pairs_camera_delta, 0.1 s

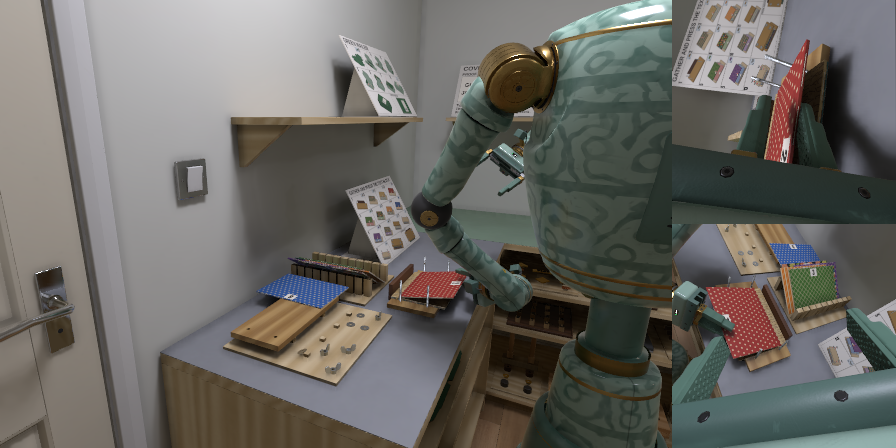R 453 -135 1217, -81 56 -17, -57 -68 47, 110. L 363 153 1171, -29 -6 96, 22 97 12, 24. Base. Camera 507, 0 -97 -25

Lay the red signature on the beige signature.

R: position x=+0 y=+0 z=+0 | L: position x=-3 y=+0 z=+2 rotation rx=-0.1 ry=-0.1 rz=+0.1 grip=+40 | base forward=+0 left=+0 turn_left=+0.0
